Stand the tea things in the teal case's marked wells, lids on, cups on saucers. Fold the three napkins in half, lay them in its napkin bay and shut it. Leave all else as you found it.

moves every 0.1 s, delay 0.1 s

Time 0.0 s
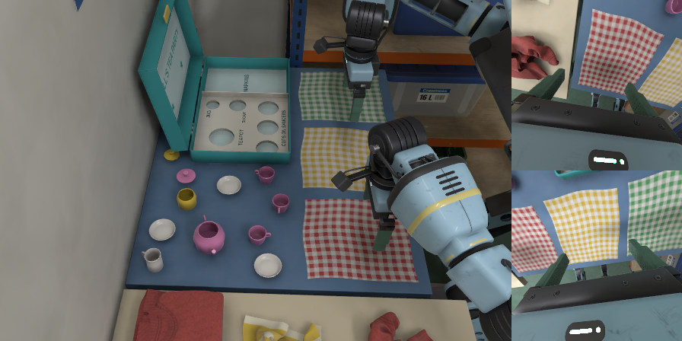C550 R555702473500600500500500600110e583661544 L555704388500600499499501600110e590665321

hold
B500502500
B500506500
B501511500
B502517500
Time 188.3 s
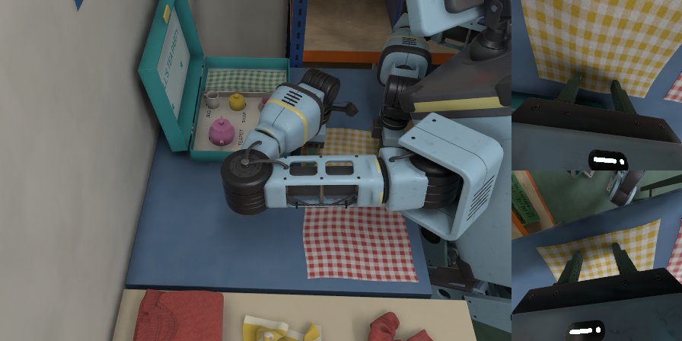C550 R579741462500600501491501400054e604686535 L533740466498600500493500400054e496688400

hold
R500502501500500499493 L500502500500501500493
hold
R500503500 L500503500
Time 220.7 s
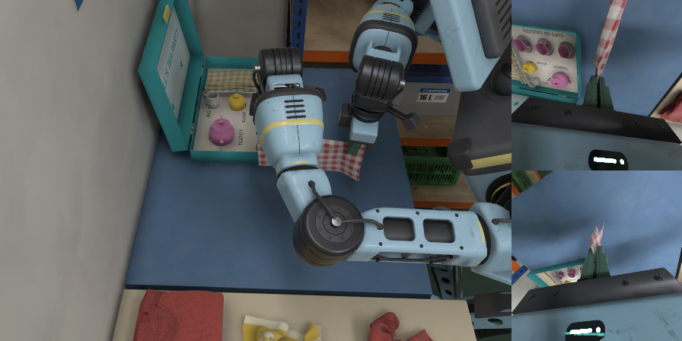C550 R550699434496599516479515403002e580651497 L506699443493599515481514403003e524671364

B521498425
B520498428
B519499434
B517499441
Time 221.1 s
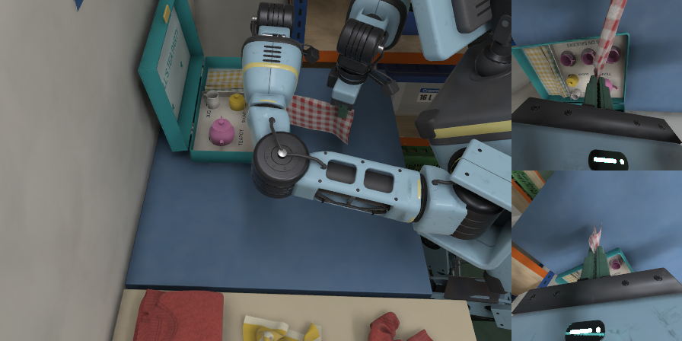C550 R548699462500599516458515411002e592651516 L508699480497599516459514410003e508671399

B514499450
B511499461
B507499473
B504500485
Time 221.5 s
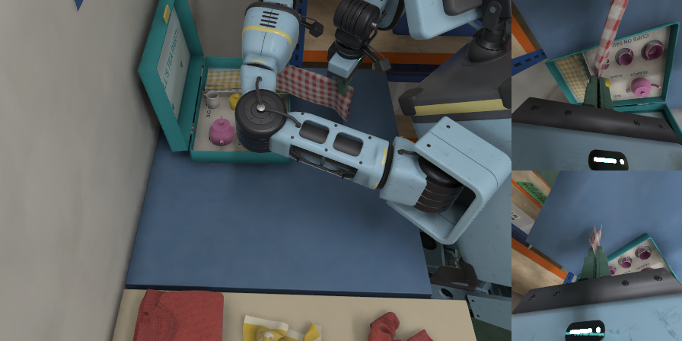C550 R551699481503599516444515418002e603651527 L514699505499599516446513417003e501671424

hold
hold
hold
hold
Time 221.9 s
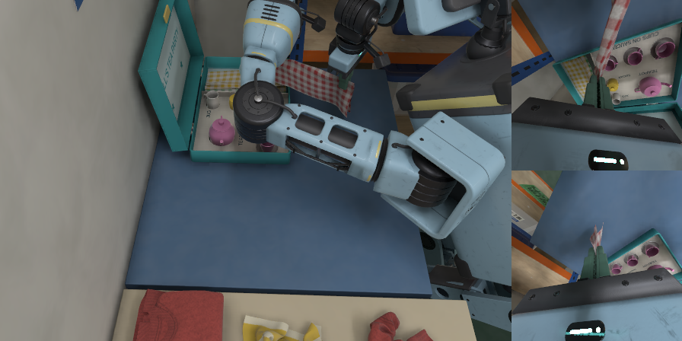C550 R552699483503599516442515420002e605651529 L515699509500599517444514418003e501671429

hold
hold
hold
hold
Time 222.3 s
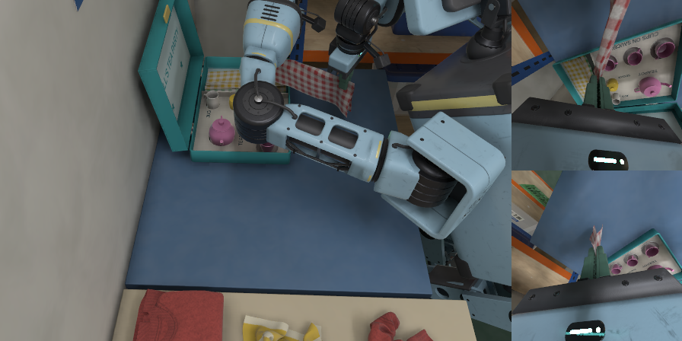C550 R552699483503599516442515420002e605651529 L515699509500599517444514418003e501671429

hold
hold
hold
hold
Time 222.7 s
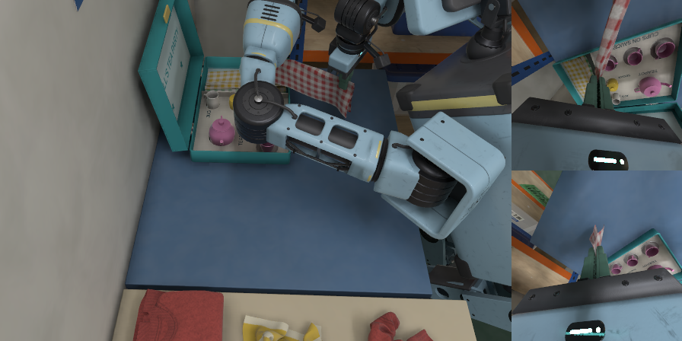C550 R552699484503599516442515420002e605651529 L515699509500599517444514418003e501671429

hold
hold
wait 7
Re497508501
Re494517502
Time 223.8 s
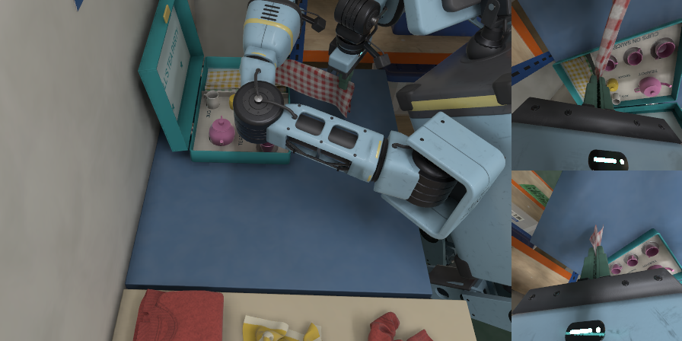C550 R552699484503599516442515420002e605651529 L515699509500599517444514418003e501671429

Re495518503
R497500503501498500500 L496500501501498500500
R493500507502496499500 L490500503502497500500
R488501513503494499500 L484500505503495499500
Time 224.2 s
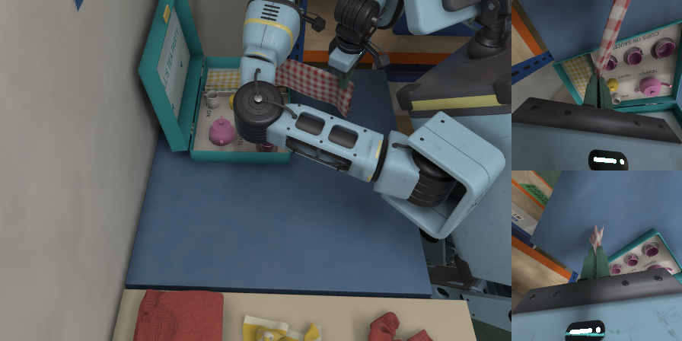C550 R552698484503599517443515419002e603656530 L515699509499599517445514418003e501671429

R484501518504492499500 L479500507504492499500
R482501522505491499500 L475501510505490499500
R480501524506490499500 L474501511506490500500
R479502525506490500500 L474501512507490500500
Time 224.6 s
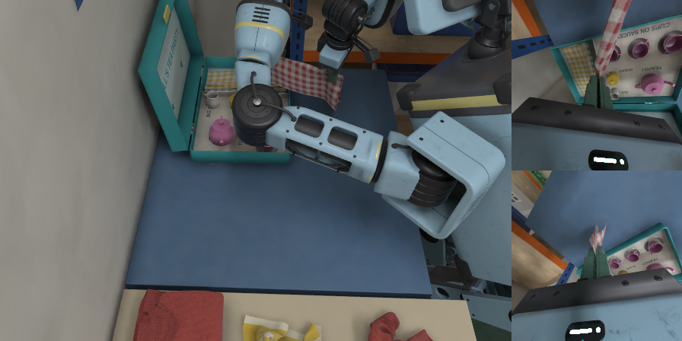C550 R545699491503597522453521414002e602656529 L506699512499597522454519413003e500672428

R480502526506490500500 L475501513507491500500
R481503527506491500500 L476502513507491500500
R481503527506491499500 L476503514507490501500
R481503527506491499500e497510499 L477504515507490501500
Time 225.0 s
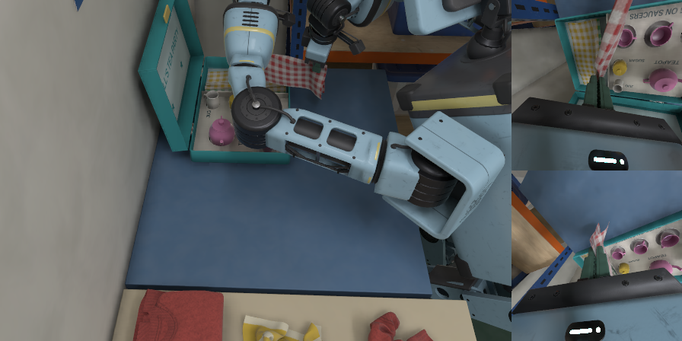C550 R537700503500595531466529411002e601657527 L495700517496595531467528410003e500674428

R482504527506491500500e497517502 L478504515507491501500e501502503
R483506528506491500500e497514503 L479505516507491501500e501501504
R483505529506492500500 L481504517507491502500
R484505529506493500500 L482505518507492502500
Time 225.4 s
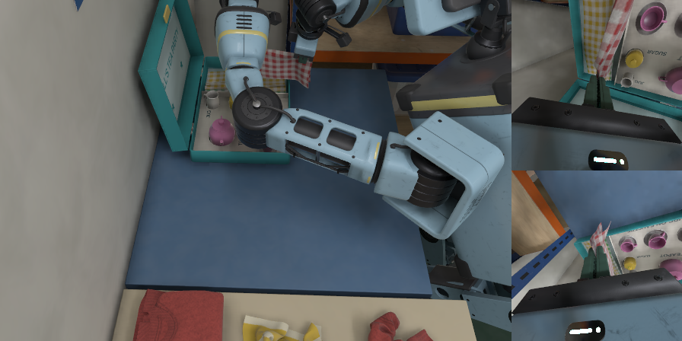C550 R529702515496592538479537409002e600662527 L485702524490591540480537409003e501675430

R484505528507493501500 L483505519507493501500
R485506528507493501500 L484506520508494501500
R486506529507494501500 L485505521508494501500
R487506530507495501500 L486505522508495501500
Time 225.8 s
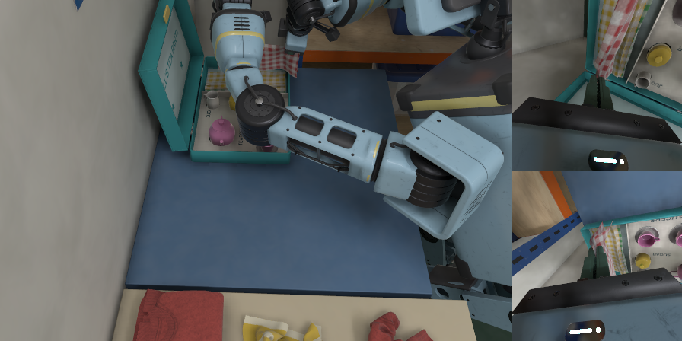C550 R522704527492588546488545412002e599663527 L478704533484587547489546412003e502677434

R488506530507495501500 L487506523508495501500
R490506527506496501500 L489506522507496501500
R491505523506497501500 L491504520507497501500
R493504518505497501500 L493503515505498501500
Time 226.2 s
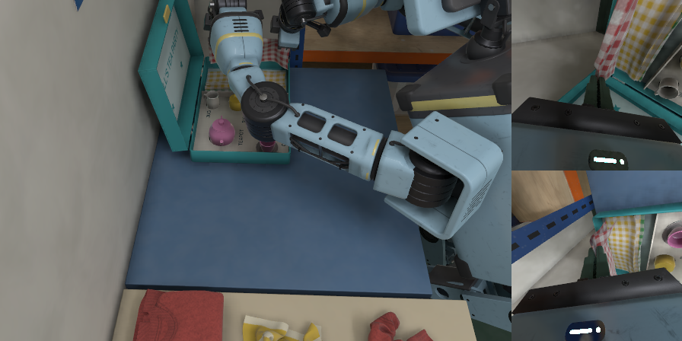C550 R517707540488583554494554416002e599665527 L473707542480581555495555417003e505680440

R496503512503498500500 L495503511504498501500
R498502508502499500500 L498502507
L499501502
hold
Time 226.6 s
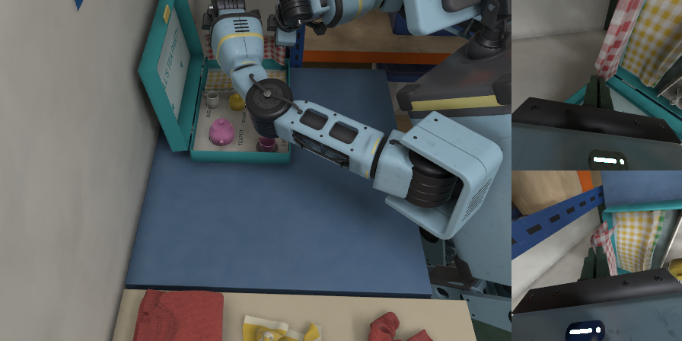C550 R515708546485580558496558419002e599666528 L471708547477577559497560420003e508681443

hold
hold
hold
hold
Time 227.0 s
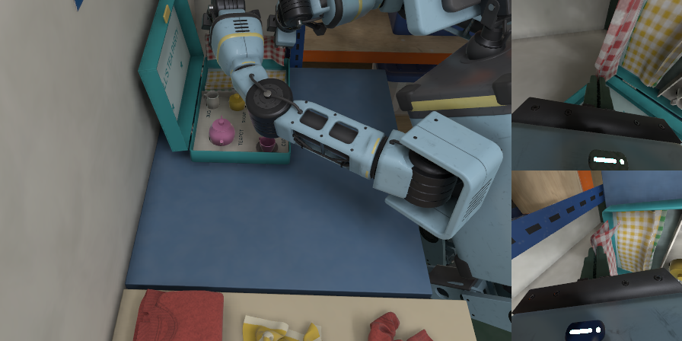C550 R515708546485580558496558419002e599666528 L471708547477577559496560420003e508681443

hold
hold
hold
hold
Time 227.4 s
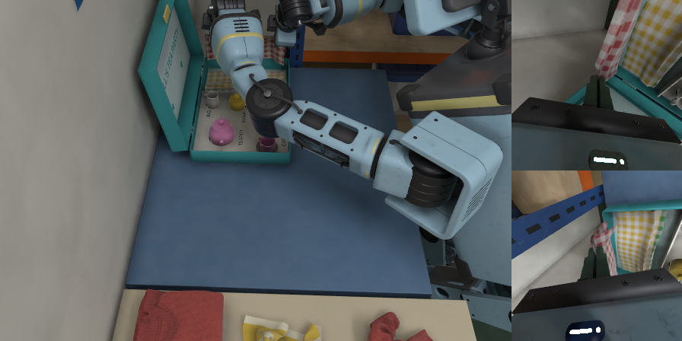C550 R515708546485580558496558419002e599666528 L471708547477577559496560420003e508681443

hold
hold
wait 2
R500503499 L500502500
R501506499 L500505499
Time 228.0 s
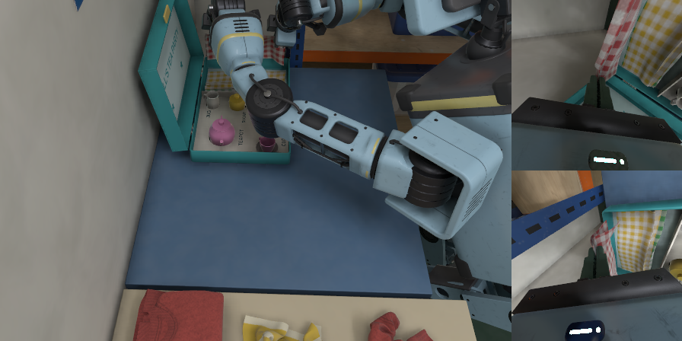C550 R515708546485580558496558419002e599666528 L471708547477577559496560420003e508681443

R501509499 L500509499
R501510500 L500511500
R500512502 L500513503
R500514505 L500514505
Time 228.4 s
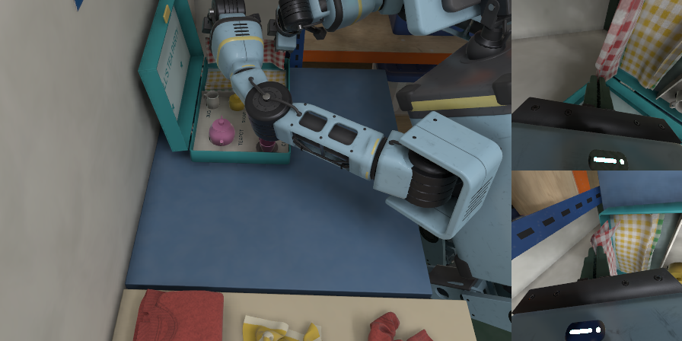C550 R515712546485580558496558419002e599668528 L471712547477577559496560420003e507683443

R500515506502500501500 L500514506500500499500
R500514504504499502500 L500513505500501499500
R500511498 L500512499e499503497
R500509493 L500511492
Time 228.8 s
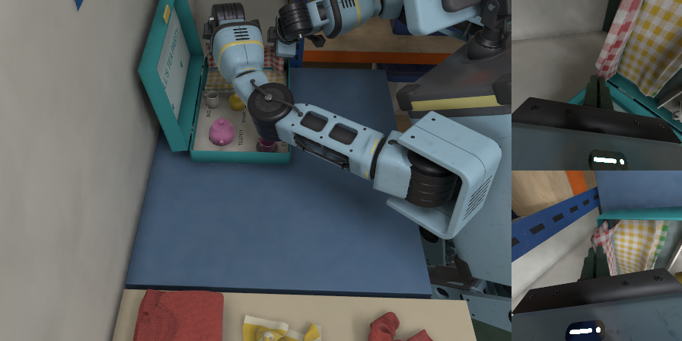C550 R515718548484578560496560420002e599671530 L471718549479578559497560420003e509686445

R500508488 L499509487501500499500
R500509486 L500509486
R500509486 L500509487
R500509487 L500510488
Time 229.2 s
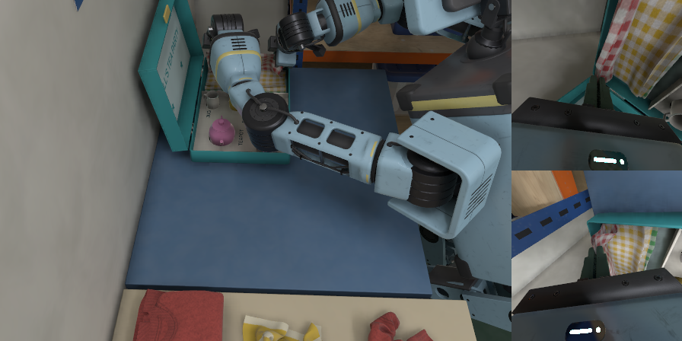C550 R515722544483578561496561421002e598673529 L471722545479577560497561421003e505688439

R499509488 L499510488
R499509489 L500510489
R500510489 L500510489
R500510489 L500510489
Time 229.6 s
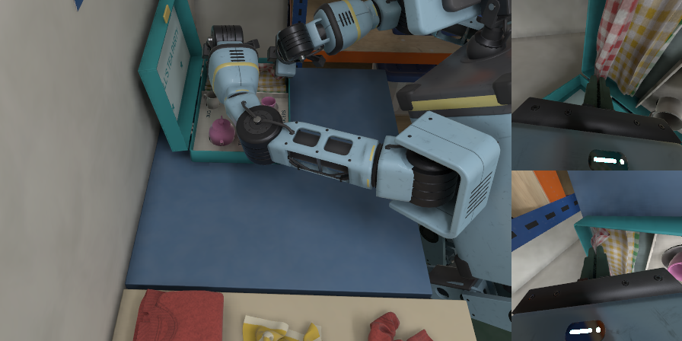C550 R515726538484578561496561421002e597675527 L470726540479577560497561421003e503691433

R500510488e497510496 L500510488
R500509488e497514496 L499510488
R499508489e498514496 L500508490
R499505491e498510496 L500506491
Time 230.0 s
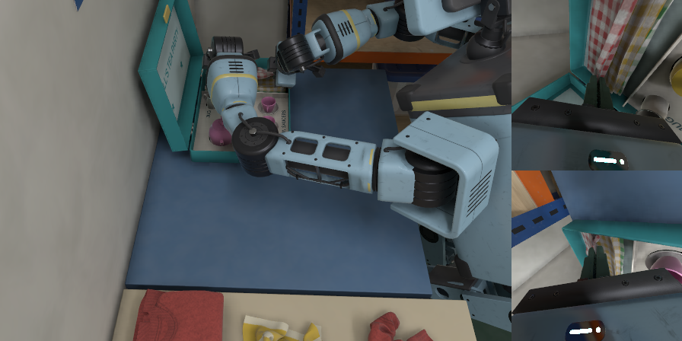C550 R515730533484578561496561421002e596679525 L470730535479577560497561421003e501694427

R500505493e498508497 L500506493
R500503495e499507498 L499503495
hold
R500500499 L500500499
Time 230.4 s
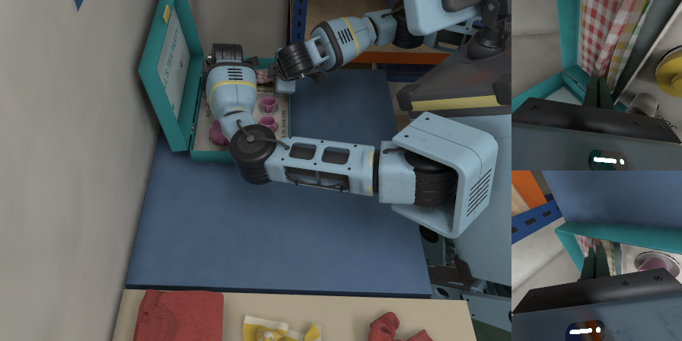C550 R514732530484578561496561421002e595683524 L470732531479577560497561421003e500695424

hold
L500500500
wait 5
R500500498 L500500498
R500500496e499504498 L499500496499501500500
R500500495499500500500e500505499 L499500495
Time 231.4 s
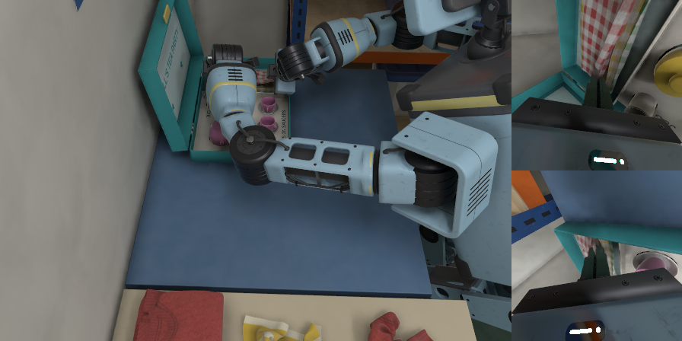C550 R514732529484578561496561421002e595683523 L470732531479577560497561421003e500695423

R501501496498500500514 L499500496498500500513
hold
hold
hold
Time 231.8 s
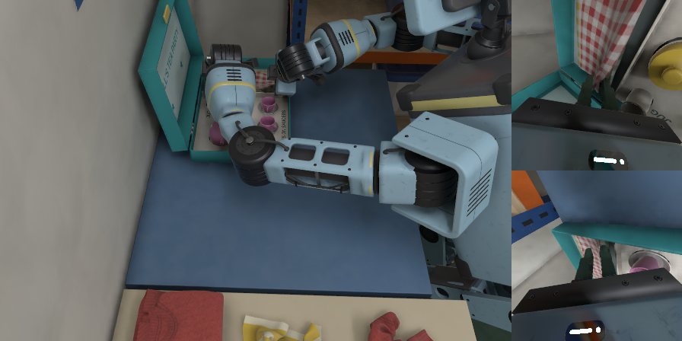C550 R514732528484579559496560420016e595684523 L470732529479578558496559419016e499695423

R499499499 L500500499
R500497496498500500500 L500498496498500500500
R500495493496500500500 L500495493496500500500
R501492492494500500500 L501492492494500500500
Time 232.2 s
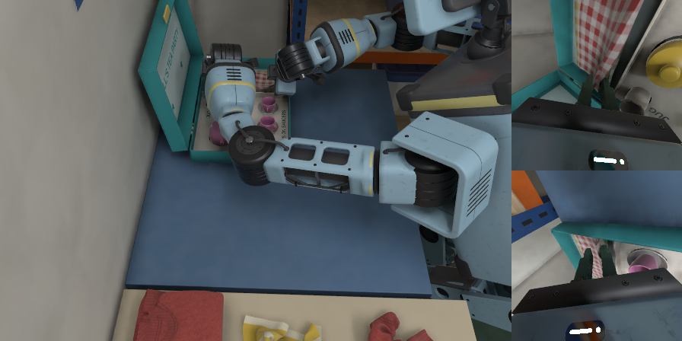C550 R514732527484580558496558419016e595684523 L470732528479580557496557418016e499694422

R501490491492500501500 L502490491491500500500
R502486492490500501500 L502486491490500501500
R503482493488500500500 L502482492489500501500
R503477492488500500500 L502477493488499501500
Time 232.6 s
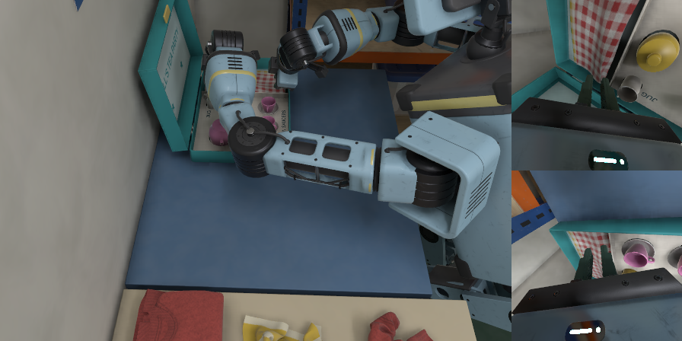C550 R515726523483587547495547412016e596682525 L470727524478586546496546411016e499690424

R504475493489500500500 L503474494489499500500
R503483497 L502483496493500500500
R501494499498500500500 L501494498
hold
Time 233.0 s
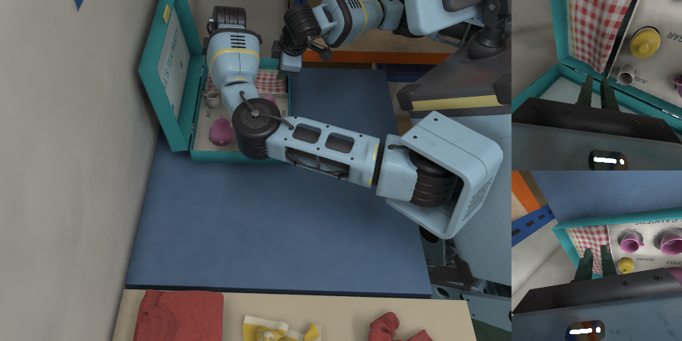C550 R516718521482592536495536407016e597678528 L472718522478591535496535406016e500682429

hold
hold
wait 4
R503500497499500500503 L505493497498499502504e500493498
R507499492498500499506 L511485494497498505511e499488497
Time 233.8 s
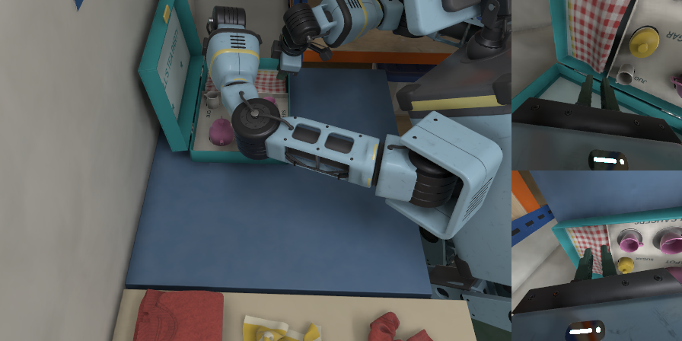C550 R516718521482592536495535407016e597678528 L472718522478591535496535406016e500682429

R512497488496501498500 L516476491495498507500e499483497
R515497486495501498504 L516473488494498508509
R515497485495500498500 L510469489494497510500
R515498484495500498503e504497506 L504468491493497511511
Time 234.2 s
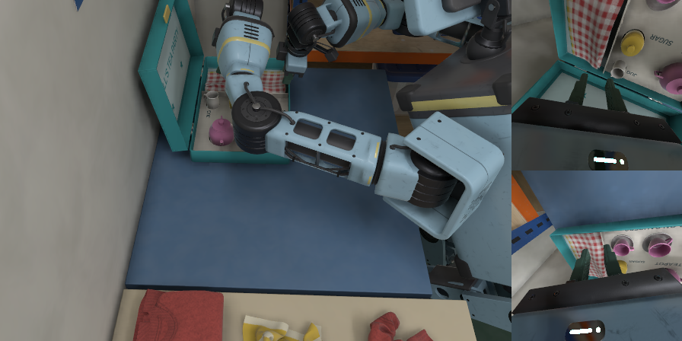C550 R521717516485594531495531405026e599679530 L477709518468591528495528404036e500676428

R515499484495501497500e504492505 L499469492493497513500
R515499484495501497506e504490505 L496468492494498514511
R515500483496499497500e503493504 L495469492494498515500
R515500483496498498506e505495506 L494468493494498515511
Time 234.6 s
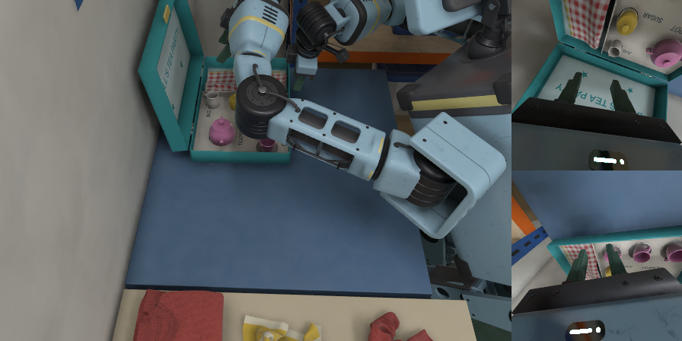C550 R527717509488596524495524403035e600676532 L477695514450585518495518402058e502667430

R514500484496497498500e504496505 L494468494494498515500
R514500484497497497506e503496503 L493469494495498515506
R514501483497496497500e503497503 L491470495495498514500
R514501483497497497506 L488471495495498513500
